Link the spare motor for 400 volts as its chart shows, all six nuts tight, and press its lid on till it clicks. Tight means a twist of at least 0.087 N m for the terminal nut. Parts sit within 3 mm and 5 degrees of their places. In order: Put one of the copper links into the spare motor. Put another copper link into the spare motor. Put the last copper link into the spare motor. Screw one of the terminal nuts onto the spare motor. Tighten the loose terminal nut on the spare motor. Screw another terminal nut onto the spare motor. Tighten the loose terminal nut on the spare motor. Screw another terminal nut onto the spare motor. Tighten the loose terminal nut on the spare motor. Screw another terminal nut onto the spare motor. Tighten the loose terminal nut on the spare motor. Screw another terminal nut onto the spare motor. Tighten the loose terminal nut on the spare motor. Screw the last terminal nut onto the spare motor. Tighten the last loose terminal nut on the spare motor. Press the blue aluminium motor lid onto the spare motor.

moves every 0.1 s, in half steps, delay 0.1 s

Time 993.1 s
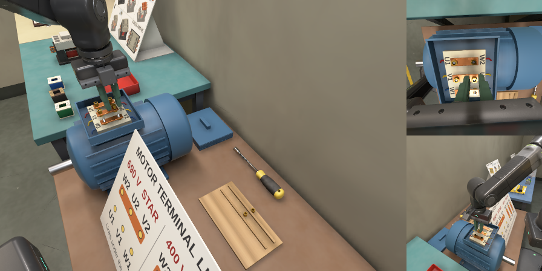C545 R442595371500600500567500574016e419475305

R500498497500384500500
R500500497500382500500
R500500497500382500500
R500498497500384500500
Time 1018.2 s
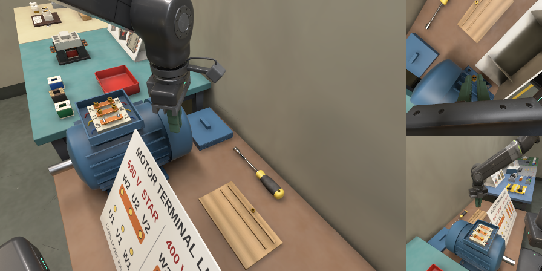C545 R483590349501600500491500400009e436473296

R419450523500412500500
R413456522500412503500
R404468524500412503500
R399482523501414502500
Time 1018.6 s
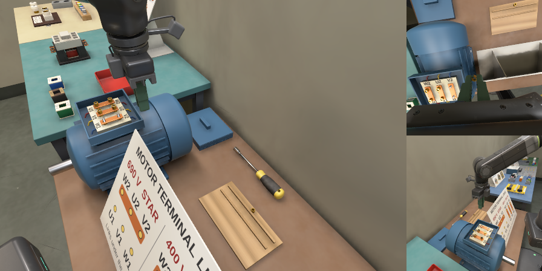C545 R462579355500600500561500421009e424468288

R398508522500416500500
R404532517500424500500
R427546511501446502500
R455548507501468502500
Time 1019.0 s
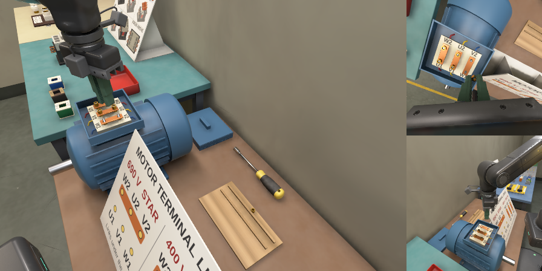C545 R442584358501600500593499463009e418468289

R480536503501484502500
R493524501
R499510498
hold
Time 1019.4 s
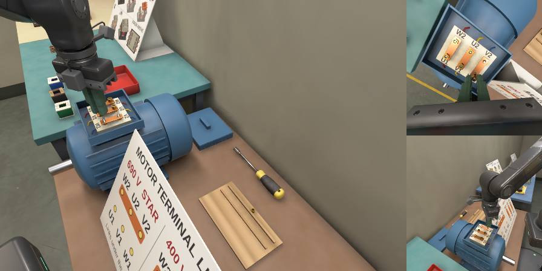C545 R439589359500600500595500470009e417469293

hold
R500500500
hold
R502502499
R500506497
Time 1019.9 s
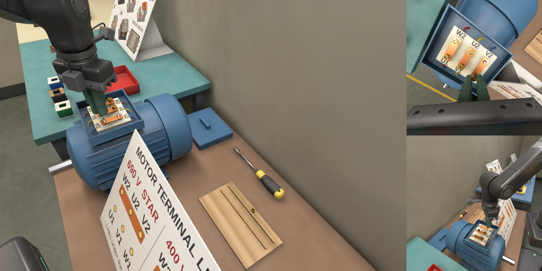C545 R439590359500600500595500470009e417470293

R500510497
R499510498
R502508499
R502508499
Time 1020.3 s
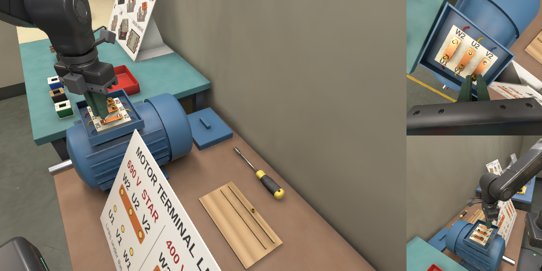C545 R439592359500600500595500470009e417470294

R500506497500526500500
R500506497498570501500
R500506497498602501500
R497504500500612500500
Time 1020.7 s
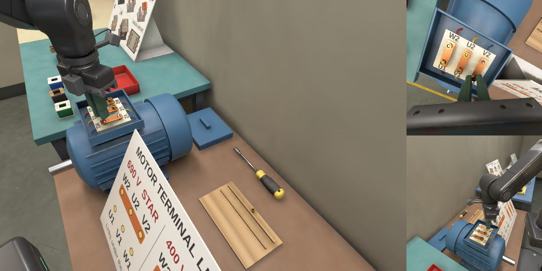C545 R439593359500600500580500440009e418470296

R497500500500612500500
R497500500501614502500
R497500500501614502500
R497500500500614500500
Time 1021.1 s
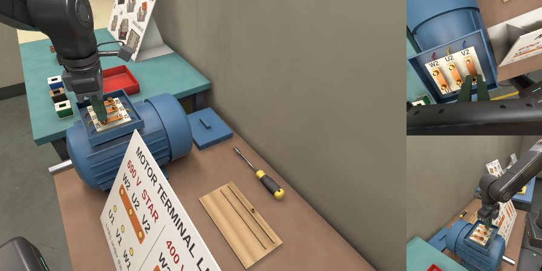C545 R440593359500600500509500400009e417470295

R498500501500614500500
R498500501501614502500
R498500501501612502500
R498500501501612502500
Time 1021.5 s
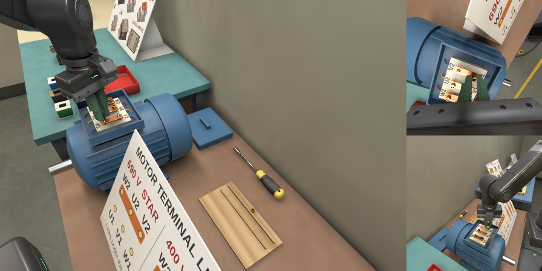C545 R440593359500600500440500420009e417470295

R498500501501614502500
R498500501501614502500
R498500501500614500500
R498500501500614500500
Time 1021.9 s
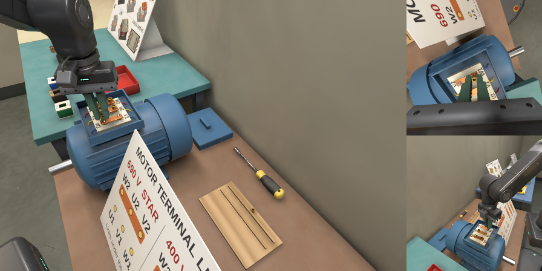C545 R439593359500600500400500501009e417471296

R500500500503614500500
R500500500503612500500
R500500500500612500500
R500500500500612500500
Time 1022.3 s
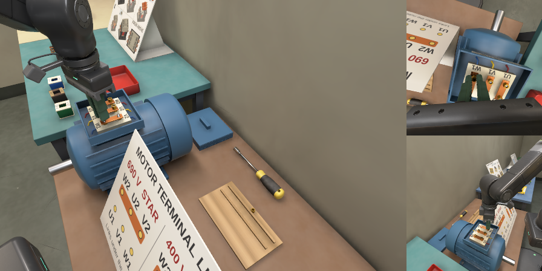C545 R439593359500600500427500568009e417470295

R500500500501614502500
R500500500501614502500
R500500500500612500500
R500500500500612500500
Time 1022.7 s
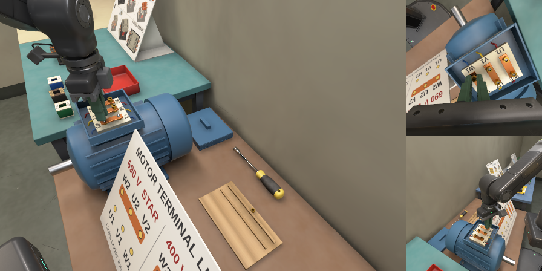C545 R439593359500600500513500599009e417471296

R499500498502612499500
R499500498502612499500
R499500498500612500500
R499500498501612502500
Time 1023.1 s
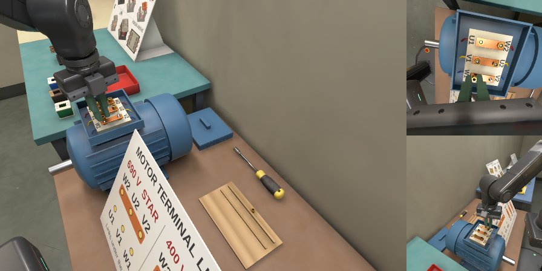C545 R439593359500600500582500557009e417471296

R499500498501588502500
R499500498500544500500
hold
hold
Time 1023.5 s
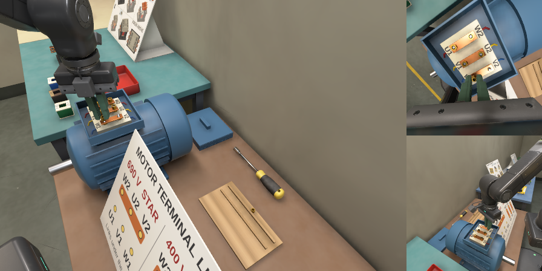C545 R439593359500600500600500510009e417471296

hold
R499500498501498502510
R499500498501498502507
hold
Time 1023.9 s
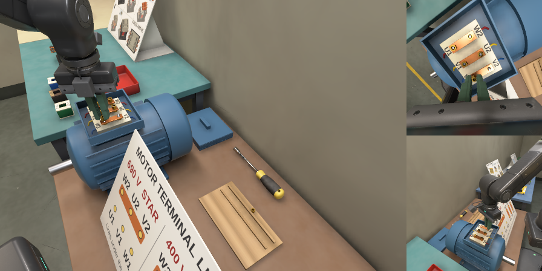C545 R439593359500600500599500510009e417470295

R499500498500500500500
hold
hold
R502500499500474500500
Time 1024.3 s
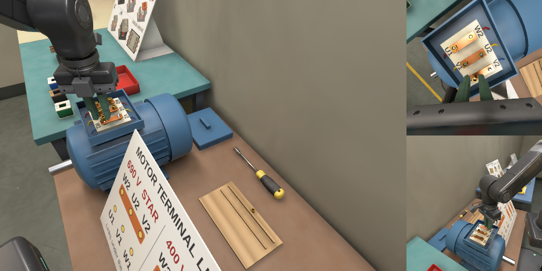C545 R439593359500600500599500510016e417471296

R502500499500428500500
R500500500500394500500
R499500498500384500500
R500500497500382500500
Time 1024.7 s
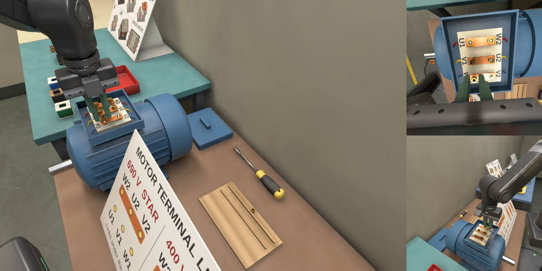C545 R439593359500600500571500570016e417471296

R500498497500382500500
R500498497500384500500
R500500497500384500500
R502500499500384500500
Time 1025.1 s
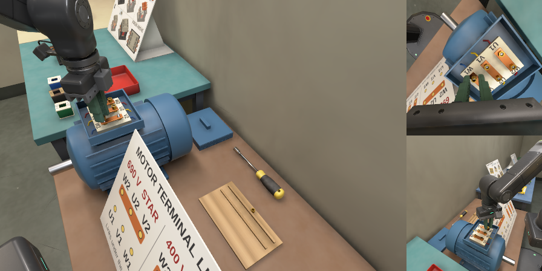C545 R439593359500600500492500600016e417471296

R502500499500382500500
R499500498500382500500
R499500498500384500500
R500500497500384500500
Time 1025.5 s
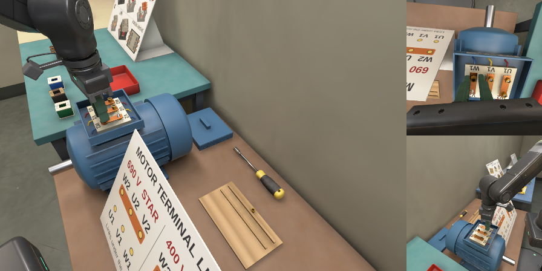C545 R439594359500600500418500558016e417471296

R502500499500382500500
R502500499500382500500
R500500497500384500500
R500500497500384500500
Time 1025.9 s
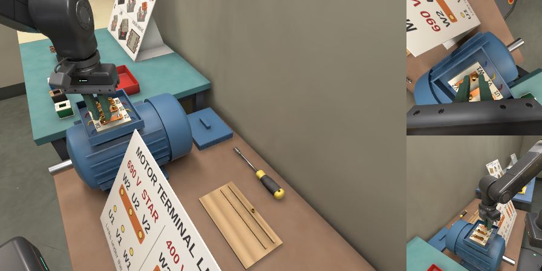C545 R439594359500600500403500475016e418471296

R499500498500382500500
R499500498502382499500
R500500497502384499500
R502498499500384500500
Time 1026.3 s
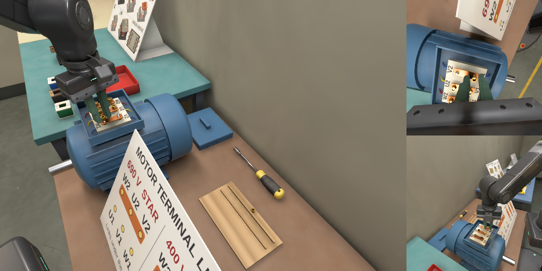C545 R439594359500600500457500410016e417471296

R502498499500382500500
R499500498500382500500
R500500497500384500500
R502500499500410500484
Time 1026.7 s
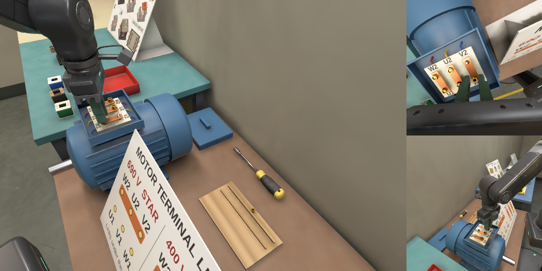C545 R439594359500600500542500409016e418471296

R502500499500456500500
hold
hold
hold
hold
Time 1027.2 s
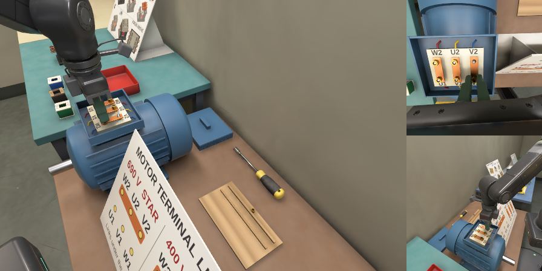C545 R440594359500600499559499419009e418471297

R497498500503526500500
R497498500503572500500
R497498500500606500500
R497498500500618500500
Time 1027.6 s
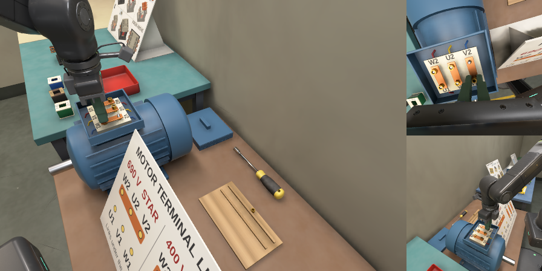C545 R440594359500600500518500402009e417471296

R497498500501620502500
R497498500501620502500
R498498501501620502500
R498498501501620502500
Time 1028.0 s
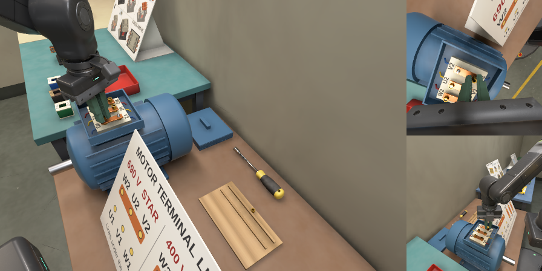C545 R440594359500600500436500423009e418471296

R498498501501620502500
R498498501500620500500
R498498501500620500500
R498498501501618502500
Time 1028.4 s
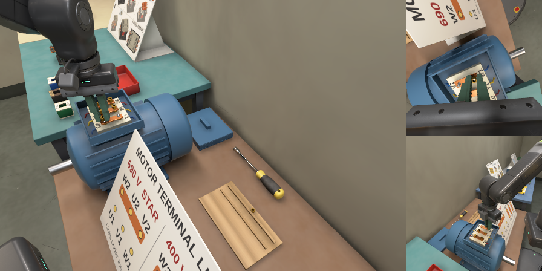C545 R439594359500600499400500500009e417471297

R498498501503618500500
R498498501502620499500
R498498501501620502500
R498498501501620502500
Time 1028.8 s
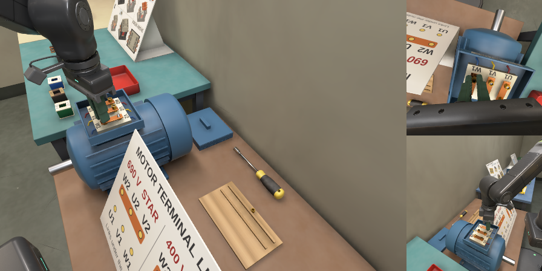C545 R439594359500600499436501577009e417471297

R500498500502620499500
R500498500502620499500
R500498500501620502500
R500498500501618502500
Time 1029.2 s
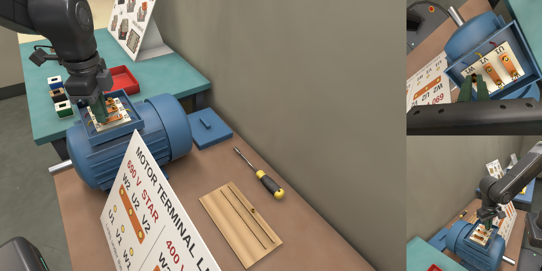C545 R439594359500600500519500598009e417471297

R500498500500618500500
R500498500500618500500
R500498500502616499500
R500498500502616499500
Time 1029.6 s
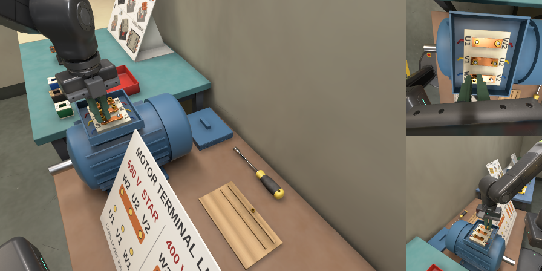C545 R439594359500600499588500548009e418471297

R499498498500592500510
R499498498501546502507
hold
hold
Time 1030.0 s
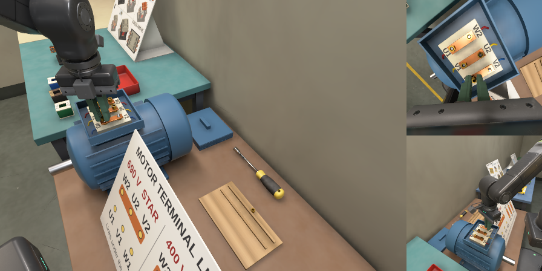C545 R439594359500600500600500508016e418471296

hold
hold
R500500497500474500500
R502500499500428500500
R502500499500394500500
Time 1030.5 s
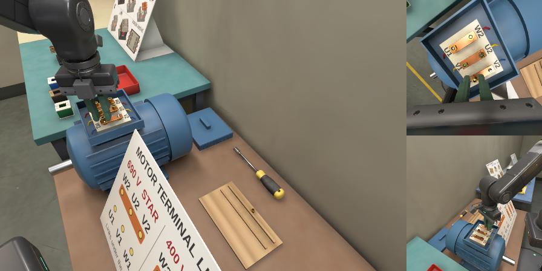C545 R439594359500600500597500523016e418471297

R500498497500384500500
R499498498502384499500
R499500498502384499500
R500500497500382500500
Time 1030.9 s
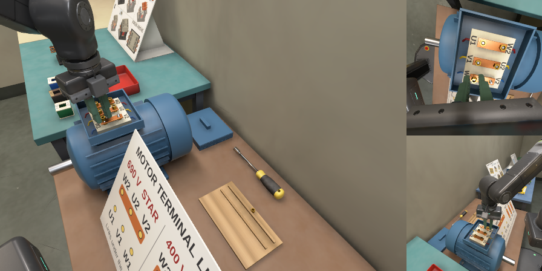C545 R439594359500600500547500588016e417471296

R500498497500382500500
R502498499500384500500
R500498497500384500500
R500500497500382500500
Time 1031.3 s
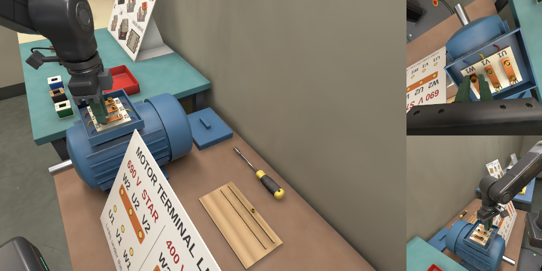C545 R439594359500600500462500593016e418471296

R500500497500382500500
R500500500500384500500
R500498500502384499500
R500498497502382499500
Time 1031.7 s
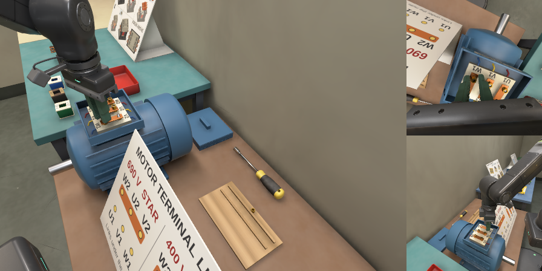C545 R439594359500600500405500531016e418471296

R500498497499382498500
R500500497499384498500
R500500500500384500500
R500498497500382500500
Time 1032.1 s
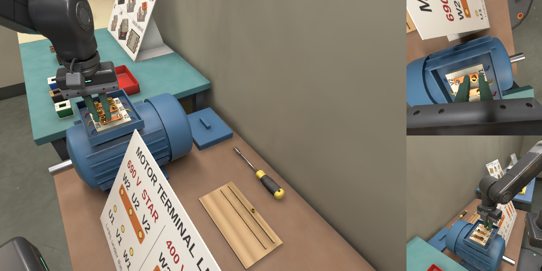C545 R439595359500600500415500447016e417471297

R500498497500382500500
R500500497500384500500
R500500500500384500500
R500498500500382500500
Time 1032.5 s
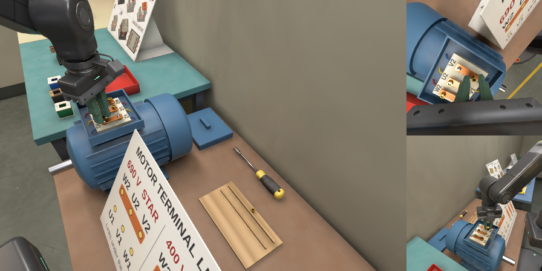C545 R439594359500600500486500401016e418471297

R500498497500382500500
R500498497502410499484
R500500497503456500500
hold
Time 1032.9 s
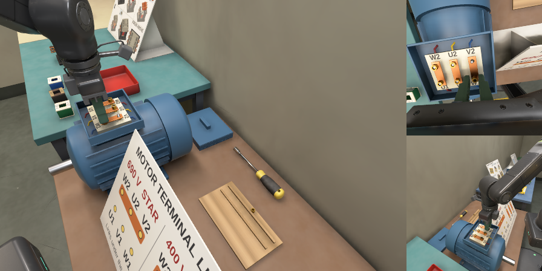C545 R439594359500600500556500417014e417471296

hold
hold
R500500500500500500500
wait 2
R500500500500550500500
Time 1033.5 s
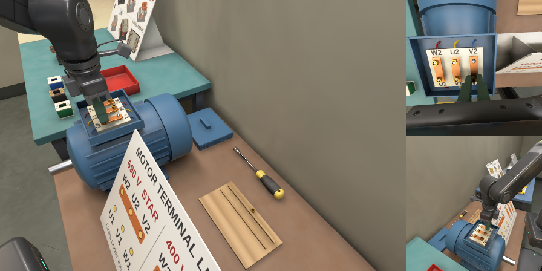C545 R439594359500600500558500418009e418471296

R500500500500598500500
R500500500500616500500
R500500500501618502500
R500500500501618502500
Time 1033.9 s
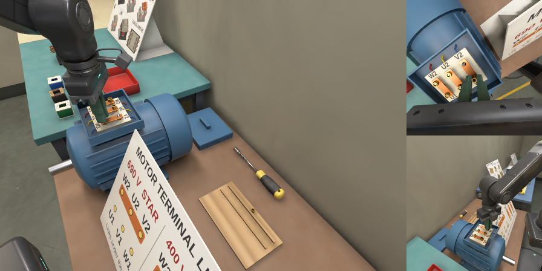C545 R439594359500600500482500402009e418471296

R500500500500618500500
R500500500500618500500
R500500500500618500500
R500500500501616502500
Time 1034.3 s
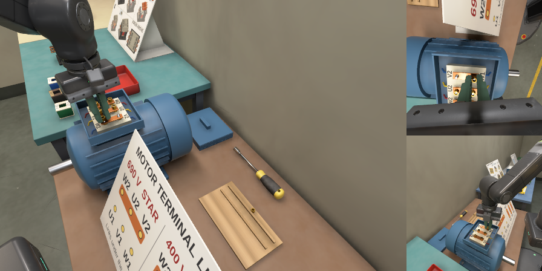C545 R439594359500600500413500451009e417471297

R500500500501616502500
R499500498500618500500
R499500498500618500500
R499500498501618502500
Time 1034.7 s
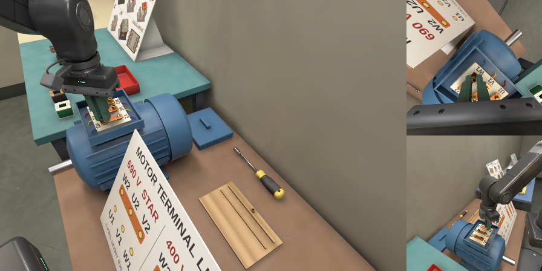C545 R439594359500600500406501535009e417471297

R499500498501618502500
R499500498500618500500
R499500498500616500500
R497500500501616502500
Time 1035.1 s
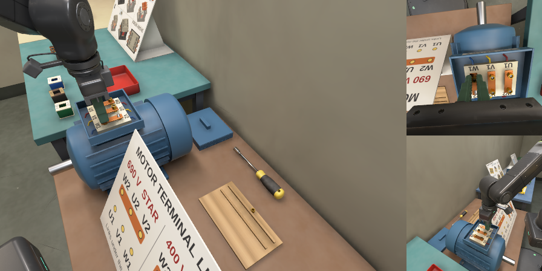C545 R440594359501600500467501594009e417471297

R497500500501618502500
R497500500501618502500
R498500501500618500500
R498500501500618500500
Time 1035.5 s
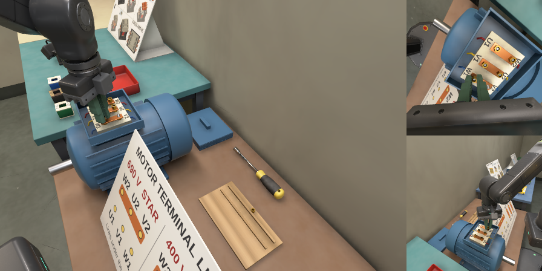C545 R440595359500600499552501586009e418471297

R498500501503618500500
R498500501503618500500
R498500501501608502510
R498500501500568500507
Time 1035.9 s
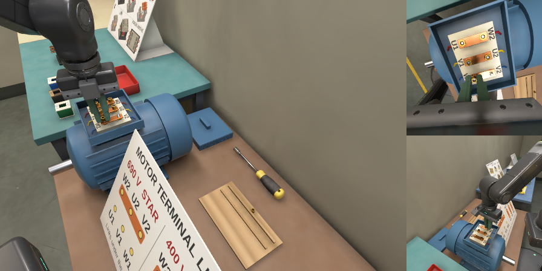C545 R439595359500600499596500526009e418471297

R498500501500526500500
hold
hold
hold
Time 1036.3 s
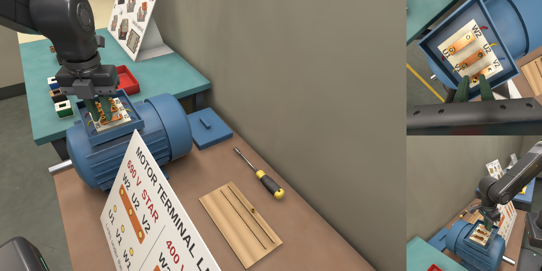C545 R439595359500600499600500506016e417471297

R500498497502490499500
R500498497502450499500
R500498497500408500500
R500498497500388500500
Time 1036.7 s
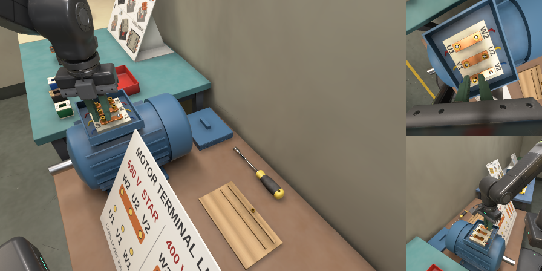C545 R439595359500600500591500541016e417471297

R502500499500384500500
R500500497500382500500
R500498497500382500500
R500498497500384500500
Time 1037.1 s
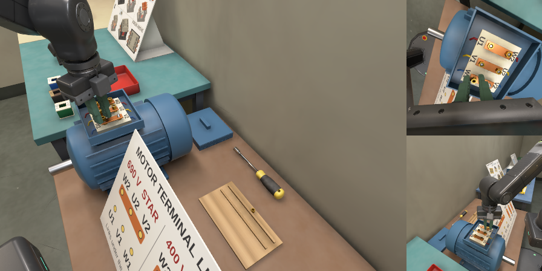C545 R439595359500600500528500596016e417471296

R502500499500384500500
R500500500500384500500
R499498498500382500500
R500498497500382500500
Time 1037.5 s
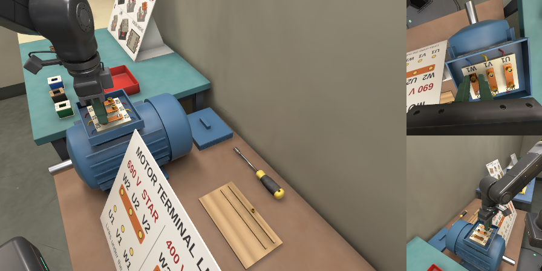C545 R439595359500600500445500583016e417471297

R500500497500384500500
R502500499500384500500
R499498498499382498500
R500498497499382498500
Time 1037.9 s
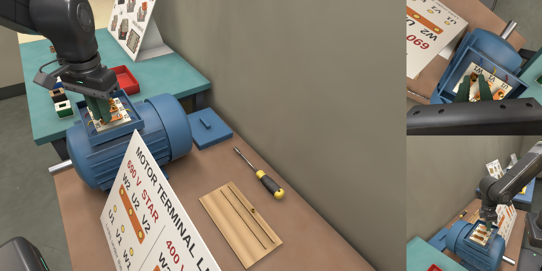C545 R439595359500600500401500511016e417471297

R500500497500384500500
R502500499501384502500
R500498500500382500500
R499498498502382499500
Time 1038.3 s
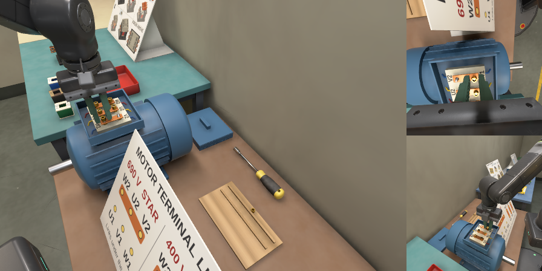C545 R439595359500600500428500431016e418471297

R500500497502384499500
R500500497500384500500
R500498497500382500500
R500498497500382500500
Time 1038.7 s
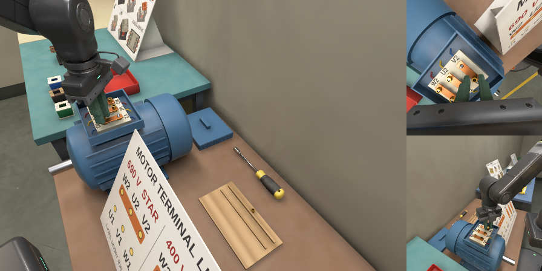C545 R439595359500600500507500400016e418471297

R500498497500392500484
R500500500500432500500
hold
R500500497502496499500
